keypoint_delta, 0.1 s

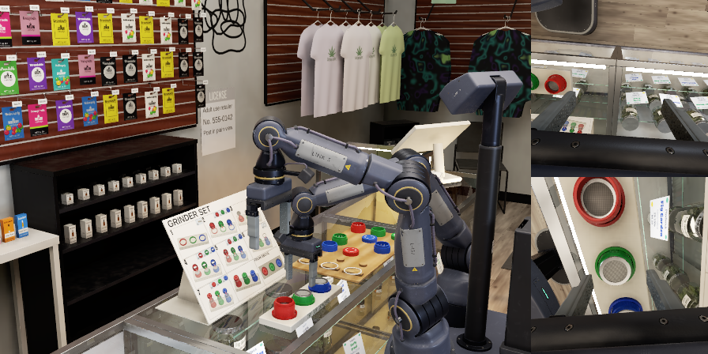R 95 661 1563, 0 100 0, -78 0 63, 68. L 8 424 1239, 0 100 0, -55 0 -83, 110. Base. Camera 748, 0 23 97, 100 0 0

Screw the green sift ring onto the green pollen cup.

R533500562509499512492500488 L500500500 B500500500
